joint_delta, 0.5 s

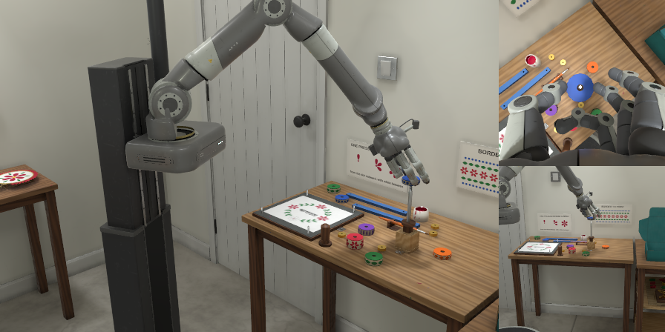R joints -29 44 -3 97 -7 9 97, 708 310 254, 47 19 -86, 37 -93 0, 47, tips 0 -39 175, 30 55 178, 0 31 178, -30 -25 119. Torso joints 919. Base. Camera 861 -1340 853, -37 87 -33, 93 38 -3

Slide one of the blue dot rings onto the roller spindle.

R498532497492518470500485t500509498i500501501m500487496r500500500 B500500500
